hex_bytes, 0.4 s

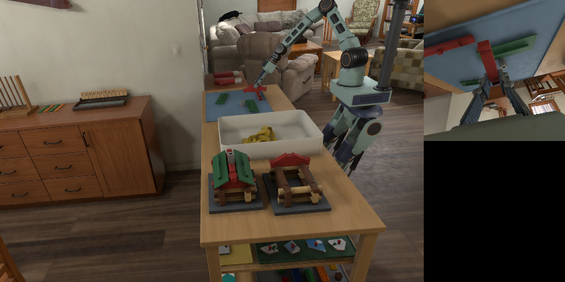R 254 621 1874, -60 80 -1, 2 0 -100, 22. Base. Camera 764, -4 49 87, 100 9 0

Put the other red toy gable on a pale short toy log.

7A4D8B7A6800800800FF8800800800
